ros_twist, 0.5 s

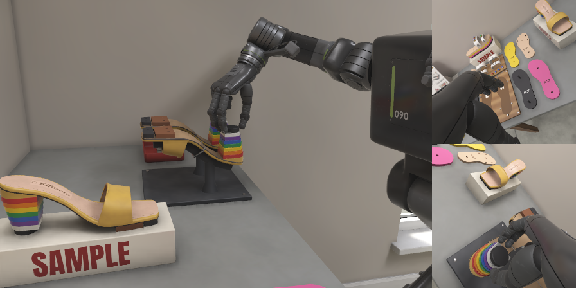R 403 -216 165, 1 0 -100, 95 30 1, 43, tips 15 18 125, 24 76 126, 6 76 126, -10 39 63, -21 39 57. L 324 264 316, 0 0 -100, -100 0 0, 96, tips 15 12 123, 21 -106 124, 4 -106 125, -13 -107 122, -28 -104 102. Base. Camera 708 534 343, -32 -91 -27, -94 33 1

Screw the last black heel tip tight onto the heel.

right_twist: {linear: {x: 0.001, y: 0.000, z: 0.000}, angular: {x: 0.00, y: -0.01, z: 1.57}}
right_gripper: {position: 0.044}
right_thumb: {thumb_x: 0.000, thumb_y: 0.000, thumb_z: 0.000}
right_index: {index_x: 0.000, index_y: 0.000, index_z: 0.000}
right_middle: {middle_x: 0.000, middle_y: 0.000, middle_z: 0.000}
right_ring: {ring_x: 0.000, ring_y: 0.001, ring_z: 0.005}
right_little: {little_x: 0.000, little_y: 0.000, little_z: 0.002}
left_twist: {linear: {x: 0.000, y: 0.000, z: 0.000}, angular: {x: 0.00, y: 0.00, z: 0.00}}
left_gripper: {position: 0.096}
left_thumb: {thumb_x: 0.000, thumb_y: 0.000, thumb_z: 0.000}
left_index: {index_x: 0.000, index_y: 0.000, index_z: 0.000}
left_middle: {middle_x: 0.000, middle_y: 0.000, middle_z: 0.000}
left_ring: {ring_x: 0.000, ring_y: 0.000, ring_z: 0.000}
left_little: {little_x: 0.000, little_y: 0.000, little_z: 0.000}
cmd_vel: {linear: {x: 0.000, y: 0.000}, angular: {z: 0.000}}
